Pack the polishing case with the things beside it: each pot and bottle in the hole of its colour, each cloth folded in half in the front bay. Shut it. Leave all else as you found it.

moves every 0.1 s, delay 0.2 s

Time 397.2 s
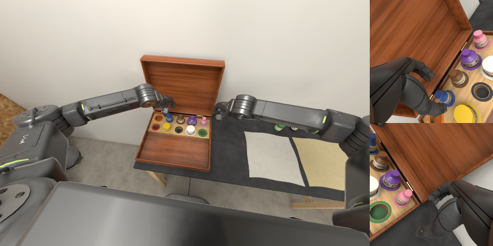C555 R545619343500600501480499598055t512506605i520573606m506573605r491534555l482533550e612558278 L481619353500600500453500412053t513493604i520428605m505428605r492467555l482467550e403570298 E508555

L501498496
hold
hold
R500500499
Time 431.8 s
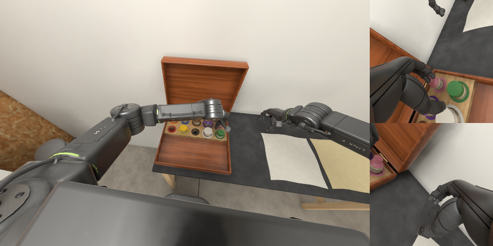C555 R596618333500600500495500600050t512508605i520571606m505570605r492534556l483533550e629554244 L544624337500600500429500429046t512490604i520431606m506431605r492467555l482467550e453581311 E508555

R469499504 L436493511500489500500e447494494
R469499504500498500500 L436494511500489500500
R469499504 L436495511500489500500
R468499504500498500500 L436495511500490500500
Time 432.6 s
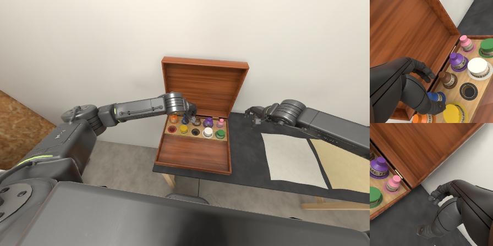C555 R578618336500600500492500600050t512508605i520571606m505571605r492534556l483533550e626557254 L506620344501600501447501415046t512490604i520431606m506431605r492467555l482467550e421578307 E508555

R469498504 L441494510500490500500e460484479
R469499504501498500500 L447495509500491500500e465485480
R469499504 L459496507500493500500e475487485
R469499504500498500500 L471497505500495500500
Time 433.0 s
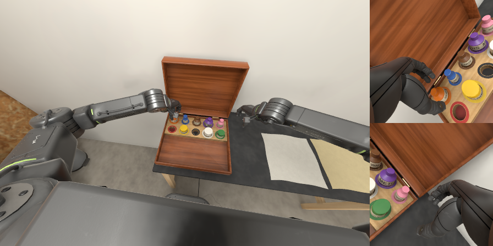C555 R569617338500600500490500599050t512508605i520571606m505571605r492534556l483533550e624558260 L487618348501600501457501410046t512490604i520431606m506431605r492467555l482467550e407575300 E508555

R471499504 L483498502
R474499503
R480499502500499500500
R486499501
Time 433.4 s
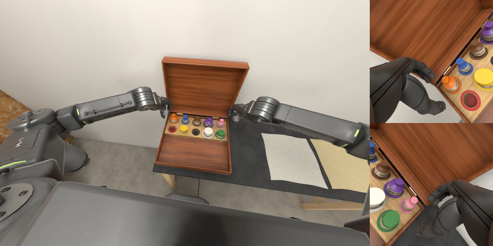C555 R559617339500600500488500599050t512508605i520571606m505571605r492534556l483533550e620559267 L478618350501600501461501408046t512490604i520431606m506431605r492467555l482467550e400571296 E508555

R492500500
hold
hold
hold
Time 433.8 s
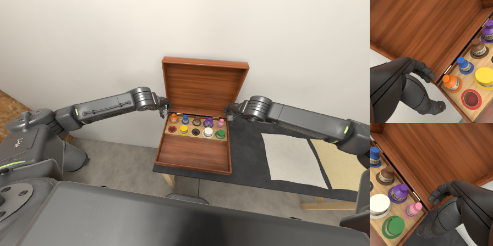C555 R555617340500600500487500599050t512508605i520571606m505571605r492534556l483533550e617560270 L478617350501600501462501408046t512490604i520431606m506431605r492467555l482467550e400571295 E508555

hold
hold
R500499499
R501499499 L501500499
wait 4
B500499500
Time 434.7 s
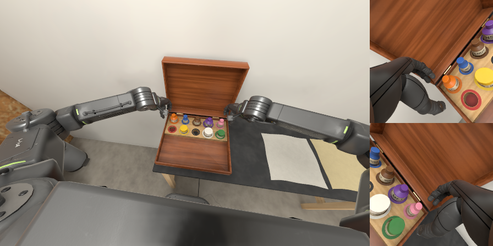C555 R555617340500600500487500599050t512508605i520571606m505571605r492534556l483533550e617560271 L478618350500600501462501408046t512490604i520431606m506431605r492467555l482467550e400571295 E508555

B500496500
B500491500
B500485500
B500479500
B500474501
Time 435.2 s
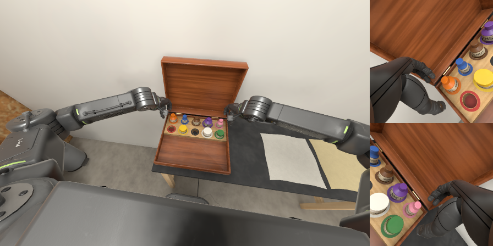C555 R555617340500600500487500599050t512508605i520571606m505571605r492534556l483533550e618560270 L478618350501600501462501408046t512490604i520431606m506431605r492467555l482467550e400571295 E508555

B501469501
B501464500
B501460500
B500455501
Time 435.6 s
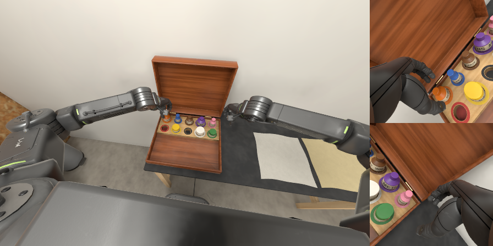C555 R555617340500600500487500599050t512508605i520571606m505571605r492534556l483533550e616560271 L478618350501600501462501408046t512490604i520431606m506431605r492467555l482467550e398571296 E508555

B500451501
B501447500
B501443500
B501440501
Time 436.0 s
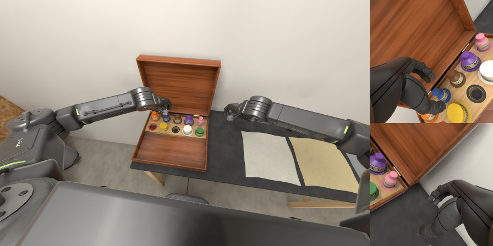C555 R555617340500600500487500599050t512508605i520571606m505571605r492534556l483533550e615560271 L478618350501600501462501408046t512490604i520431606m506431605r492467555l482467550e398571296 E508555

B501437501
B501434501
B501431501
B501429501
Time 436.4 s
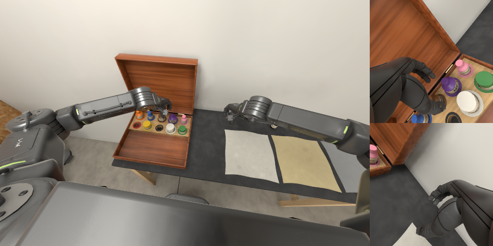C555 R555617340500600500487500599050t512508605i520571606m505571605r492534556l483533550e614560271 L478618350501600501462501408046t512490604i520431606m506431605r492467555l482467550e397571296 E508555

B501427500
B501426500
B501426501
B501425501
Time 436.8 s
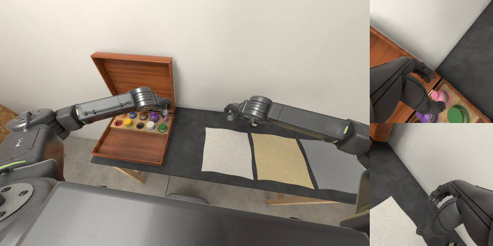C555 R555617340500600500487500599050t512508605i520571606m505571605r492534556l483533550e614560271 L478618350501600501462501408046t512490604i520431606m506431605r492467555l482467550e396571296 E508555

B501425501
B501425501
B501426501
B501427501
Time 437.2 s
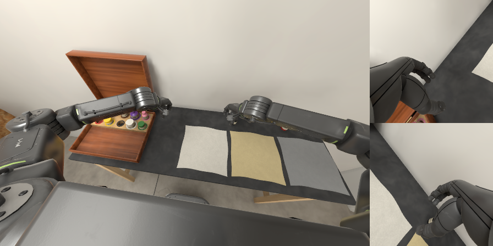C555 R555617340500600500487500599050t512508605i520571606m505571605r492534556l483533550e614560271 L478618350501600501462501408046t512490604i520431606m506431605r492467555l482467550e396571296 E508555

B501429501
B501431501
B500433501
B500435500
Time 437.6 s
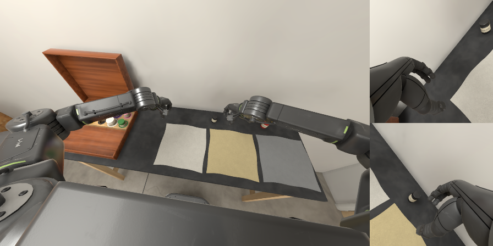C555 R555617340500600500487500599050t512508605i520571606m505571605r492534556l483533550e613560271 L478618350500600501462501408046t512490604i520431606m506431605r492467555l482467550e396571296 E508555

B501438500
B501441501
B501445501
B501449501
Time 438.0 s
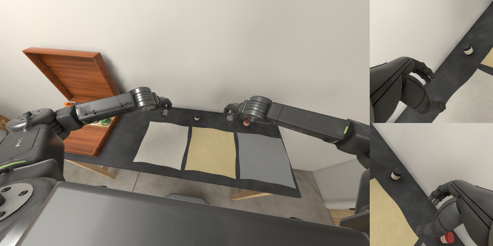C555 R555617340500600500487500599050t512508605i520571606m505571605r492534556l483533550e614560271 L478618350500600501462501408046t512490604i520431606m506431605r492467555l482467550e396571296 E508555

B501454500
B500458500
B500463500
B500467501
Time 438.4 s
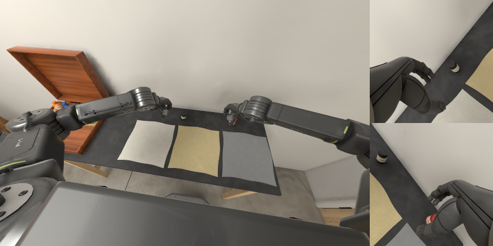C555 R555617340500600500487500599050t512508605i520571606m505571605r492534556l483533550e614560271 L478618350500600501462501408046t512490604i520431606m506431605r492467555l482467550e397571296 E508555

B500472501
B500477500
B501483500
B501488500
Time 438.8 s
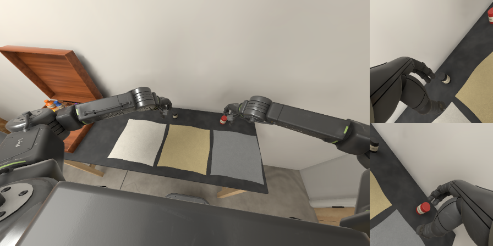C555 R555617340500600500487500599050t512508605i520571606m505571605r492534556l483533550e616560271 L478618350500600501462501408046t512490604i520431606m506431605r492467555l482467550e398571296 E508555

hold
hold
hold
hold
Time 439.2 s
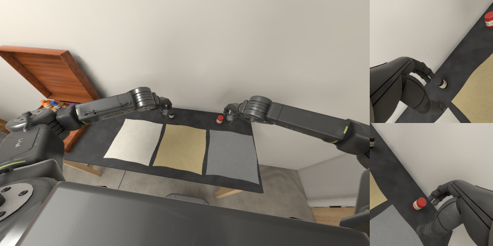C555 R555617340500600500487500599050t512508605i520571606m505571605r492534556l483533550e616560271 L478618350500600501462501408046t512490604i520431606m506431605r492467555l482467550e399571295 E508555

hold
hold
R501502503 L501502503
R501506507 L501505507
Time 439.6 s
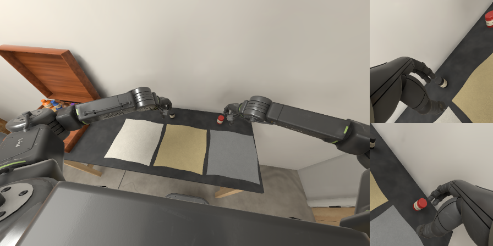C555 R555617340500600500487500599050t512508605i520571606m505571605r492534556l483533550e618560271 L478618350501600501462501408046t512490604i520431606m506431605r492467555l482467550e400571295 E508555

R501512516 L502512517
R502518525 L503518525
R502523531 L505522532500501500500
R502525534501501500500 L505524534
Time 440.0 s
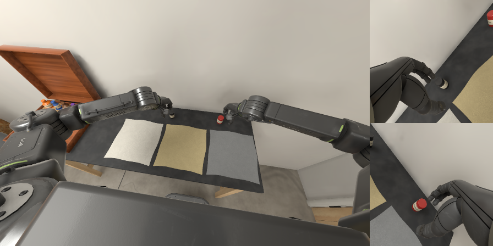C555 R555619343500600500487500599050t512508605i520571606m505571605r492534556l483533550e616561272 L478620353500600500462501408046t512490604i520431606m506431605r492467555l482467550e401572296 E508555

R503526535 L505525535
R503526534 L505525534
R503528531 L504528531
R502531526 L504531527
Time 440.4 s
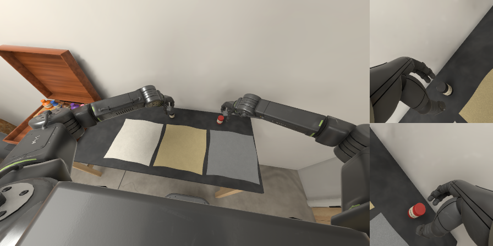C555 R556627354500600499488500599050t512508605i520571606m505571605r492534556l483533550e611564277 L480628363500600500461500408046t512490604i520431606m506431605r492467555l482467550e407575299 E508555

R501533518 L502532518500500501500
R501532510 L501532510
R500529503 L500528503
R500523500 L500523500501501500500e508507500
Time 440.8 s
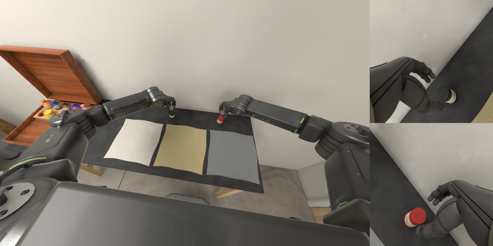C555 R557637362500600500488500599050t512508605i520571606m505571605r492534556l483533550e605569282 L481637372500600499461500408046t512490604i520431606m506431605r492467555l482467550e414579302 E508555

R500517499 L500516498
R500511499 L500511499
hold
L500503499
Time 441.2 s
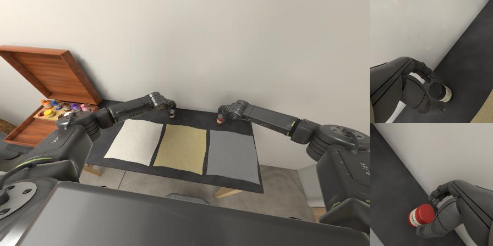C555 R557645363500600500488500599050t512508605i520571606m505571605r492534556l483533550e602573282 L481645372500600500460500408046t512490604i520431606m506431605r492467555l482467550e417582302 E508555

hold
hold
hold
R500500498500501500500t500501500i500498500m500497500 Lt500497500i500503500m500503500
R499500498t500503500i500496500m500495500 L499499499500499500500t500495500i500505500m500505500
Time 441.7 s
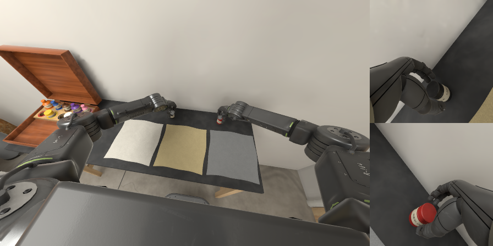C555 R557646363500600500488500599050t512508605i520571606m505571605r492534556l483533550e601574282 L481646372500600500460500408046t512490604i520431606m506431605r492467555l482467550e417582302 E508555

Ri500496500m500495500 Li500505500m500505500
Rt500503500i500495500m500495500 Lt500496500i500505500m500505500
Rt500503500i500495500m500495500 Lt500496500i500506500m500505500
Rt500504500i500495500m500495500 Lt500496500i500506500m500505500
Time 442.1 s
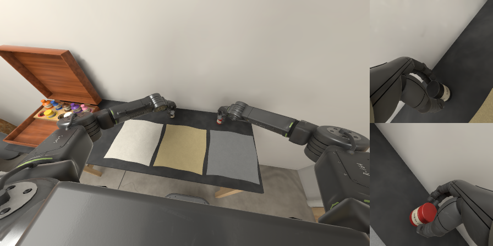C555 R557646362500600500489500599043t513510605i520567606m505566605r492534556l483533550e601574282 L481646372500600500461500408037t512486604i520436606m506436605r492467555l482467550e417582302 E508555

Rt500504500i500494500m500495500 Lt500496500i500506500m500505500
Rt500505500i500494500m500495500 Lt500496500i500506500m500505500
Rt500505500i500494500m500495500 Lt500499500i500506500m500505500
Rt500506500i500494500m500495500 Lt500501500i500501500m500505500
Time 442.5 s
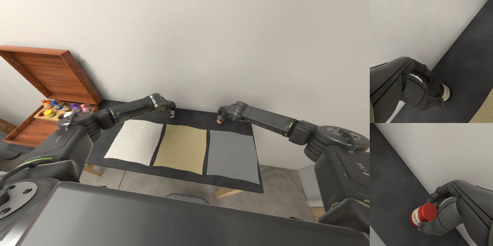C555 R557646362500600500489500599033t513514605i520560606m505559605r492534556l483533550e601574282 L481646372500600500461500408027t512482605i520442606m506442605r492467555l482467550e417582302 E508555

Rt500505499i500497499m500499499 Lt501494499i499504499m500502499
Rt501513497i499495498m500496498r500500498l500500498 Lt501486497i499506498m500503498r500500498l500500498
Rt502519495i499492497m500493497 Lt502479495i499509497m499506497l501500498
Rt502520495i499490497m500492497r500500497l500500498 Li499510497m499507497r500500497
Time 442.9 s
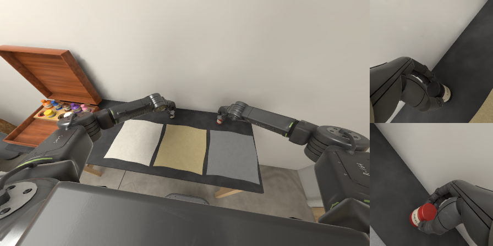C555 R557646362500600500489500599029t512516605i520557606m505557605r492534556l483533550e601574282 L481646372500600500461500408025t512483605i520445606m506445605r492467555l482467550e417582302 E508555

Ri499489497m500490497l500500498 Lt502481495i498511497m499508497l501499498
Rr500500498 Li498511497r500500498
R500498499r500500498l501500498 L500498499m500508497r500500498l500500498
R500495499r500500498 L500496498r500500498l500500498
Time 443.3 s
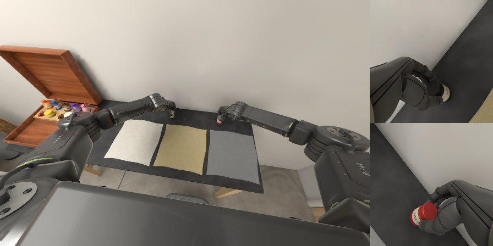C555 R557646362500600500489500599027t513518605i520557605m505557605r492534552l482533547e601574282 L481646372500600500461500408023t512480604i520444606m505445605r492467552l483467547e417582302 E508555

R500490498 L500492498
R499482498r500500498l500500498 L500485498r500500498l500500498
R499473497 L500477497
R499461497 L499466496
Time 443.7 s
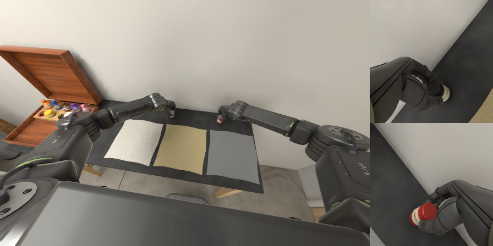C555 R557644362500600500489500599027t513517605i520557605m505557605r492533551l483533546e602573282 L481645372500600500461500408023t512480604i520444606m505445605r492467550l482466545e417582302 E508555

R498452495500499500500r500501498l500501499 L497459495r500499499l500499499
R490449491499497500500 L494455491500501500500
R481452487499495500500 L489457486500503500500
R468463482500492500500 L481464479500505500500
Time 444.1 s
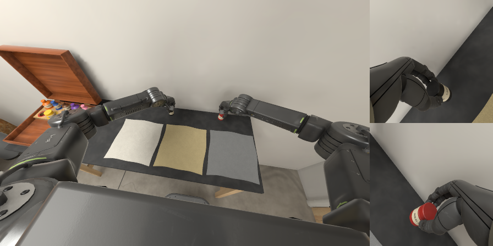C555 R556633362500600500489500599027t513517605i520557605m505557605r492534548l482534544e605569282 L481635371500600500461500408023t512480604i520444606m505445605r492466549l482466544e414579302 E508555

R458476478500489500500r499501499l500501499 L473473474500507500500r499499499l500499499
R451487475500488500500 L467482469500508500500
R448493474500487500500 L465488467500509500500e462482474
R447496474499487500500 L464491466499509500500
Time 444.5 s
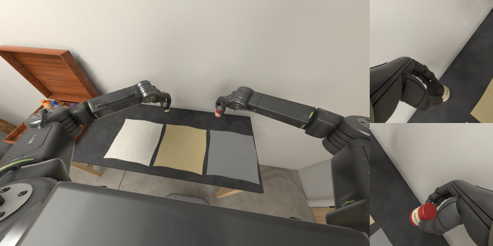C555 R546622356500600500480500598027t513517605i520557605m505557605r492535547l482535543e606563282 L475624365500600501456501410023t512480604i520444606m505445605r492465548l482465543e406573299 E508555

R447497474499486500500 L464493466499509500500r500499499
R448496474500486500500 L464493465499509500500
R448496474500486501500 L465493466500509500500
R452496475500488501500 L467493468500509500500
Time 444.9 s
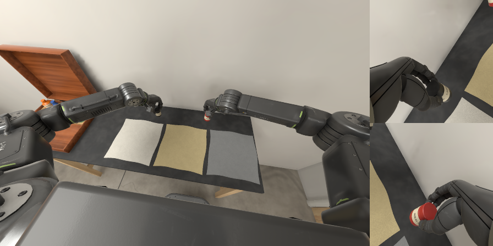C555 R530620349500600500466501594027t513517605i520557605m505557605r491535547l482535543e602564286 L464621355500600501448500415023t512480604i520444606m505445605r491465547l482465542e394567290 E508555

R457497477500489501500 L471494471500508500500
R467498482500491500500 L477495477499506500500
R477499487 L484497484499504500500
R488499493500496500500
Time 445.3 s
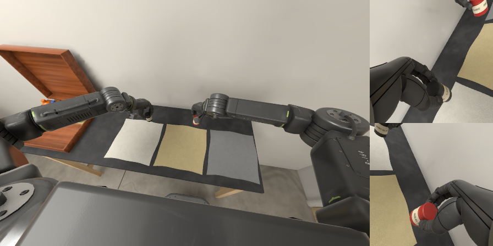C555 R515619342500600500454500589027t513517605i520557605m505557605r491535547l482535543e596565291 L454619346500600501440501420023t512480604i520444606m505445605r491464547l482465542e385562280 E508555

R495499496 L497499495
hold
hold
hold
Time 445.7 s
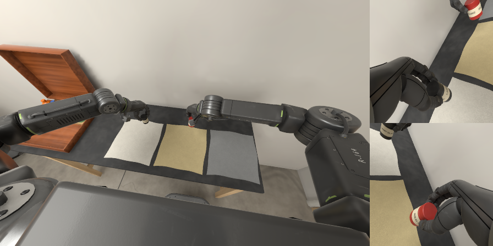C555 R511619340500600500450500587027t513517605i520557605m505557605r491535547l482535543e593565292 L451618343500600500438500421023t512480604i520444606m505445605r491464547l482465542e382559275 E508555

hold
B500502500
B500506500
L500499499 B500512500
B500517500
B500521500
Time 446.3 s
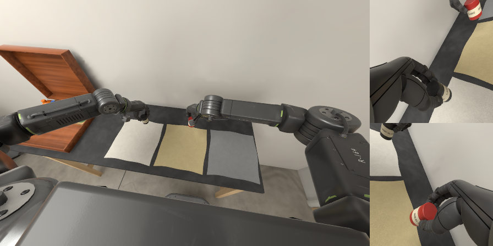C555 R510619339500600500450500587027t513517605i520557605m505557605r491535547l482535543e592565292 L450618343500600500438500421023t512480604i520444606m505445605r491464547l482465542e381559275 E508555

B500526500
B500530500
B500534500
B500538500
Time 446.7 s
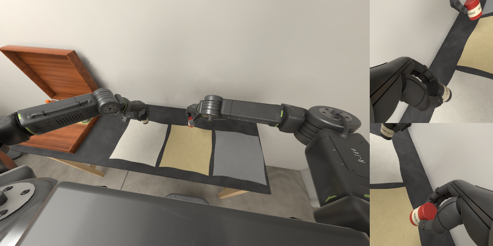C555 R511619339500600500450500587027t513517605i520557605m505557605r491535547l482535543e593565292 L450618343500600500438500421023t512480604i520444606m505445605r491464547l482465542e382559275 E508555

B500543500
B500547500
B500550500
B500553500
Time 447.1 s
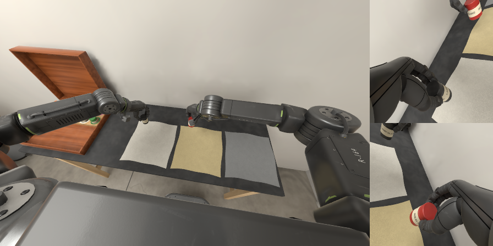C555 R510619339500600500450500587027t513517605i520557605m505557605r491535547l482535543e592565292 L450618343500600500438500421023t512480604i520444606m505445605r491464547l482465542e381559275 E508555

B500556500
B500559500
B500562500
B500564500
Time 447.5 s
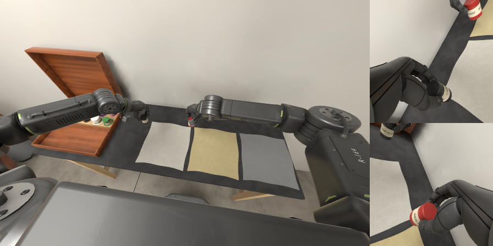C555 R511619339500600500450500587027t513517605i520557605m505557605r491535547l482535543e593565292 L450618343500600500438500421023t512480604i520444606m505445605r491464547l482465542e382559275 E508555

B500566500
B500568500
B500569500
B500569500
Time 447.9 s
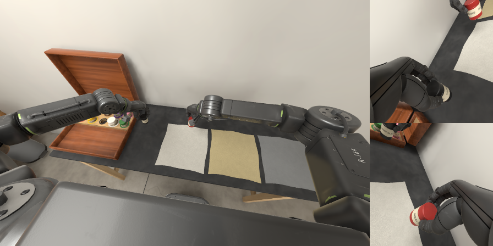C555 R511619339500600500450500587027t513517605i520557605m505557605r491535547l482535543e593565292 L450618343500600500438500421023t512480604i520444606m505445605r491464547l482465542e382559275 E508555

Rt503519495m500490496r500501500 B500570500
B500571500
B500571500
Lt501481495m500507498 B500570500
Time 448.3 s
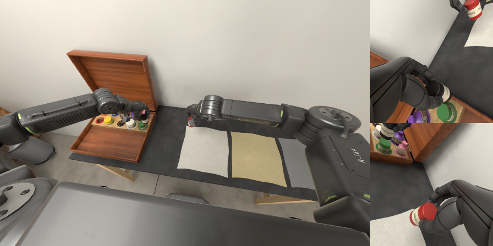C555 R511619339500600500450500587027t513517605i520557605m505557605r491535547l482535543e593565292 L451618343500600500438500421023t512480604i520444606m505445605r491464547l482465542e382559275 E508555

B500569500
B500568500
B500567500
B500565500
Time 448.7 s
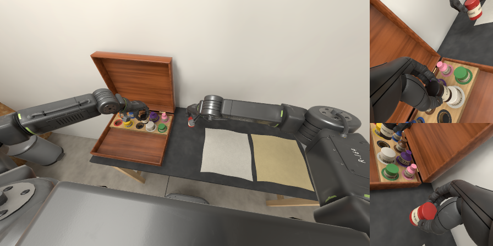C555 R511619339500600500450500587027t514517605i520557605m506556605r491536547l482535543e593565292 L451618343500600500438500421023t511480604i520444606m505445605r491464547l482465542e382559275 E508555

B500563500
B500561500
Rt500519495 B500558500
Lt504481495i498512496m500508497 B499555500
